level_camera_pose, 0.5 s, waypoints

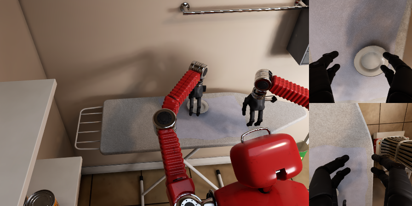R 450 961 894, -1 100 0, 5 0 -100, 54, tips 18 -35 147, 18 35 147, -18 35 147, -18 -35 147. L 198 1002 1031, 0 100 1, 7 -1 100, 108, tips 19 62 146, 18 -62 147, -18 -62 147, -18 62 146. Camera 1944, -1 69 72, 100 1 0
R613740474499600500505500400054t500500500i500500500m500500500r500500500 L549751508500600501507499600108t500500500i500500500m500500500r500500500

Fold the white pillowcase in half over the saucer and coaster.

R609751473499600500504500400054 L531750486500600500500500600077t500487500i500521500m500521500r500479500
